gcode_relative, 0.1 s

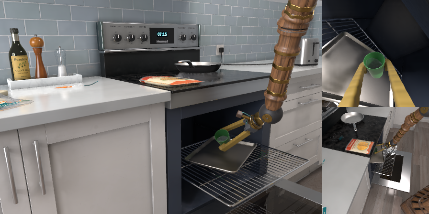R 1048 267 84, 56 56 -61, 75 -2 66, 73. Camera -234 379 575, 96 16 -24, 16 -99 -3

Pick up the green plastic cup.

G91 G1 X0.8 Y1.6 Z-0.9 A-1.9 B-1.9 C2.2 S61.4
